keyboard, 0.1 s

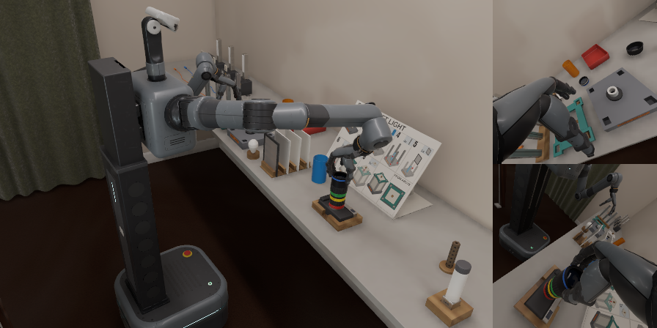R 308 738 1166, 1 100 1, -60 0 80, 48, tips 17 14 124, 26 78 125, 6 79 125, -13 40 59. L -85 732 1813, 0 100 0, -84 0 -54, 96, tips 17 13 122, 29 -106 123, 6 -107 125, -18 -107 121. Base. Camera 902, 0 51 86, 100 0 0

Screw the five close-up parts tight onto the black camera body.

R> e12 x15
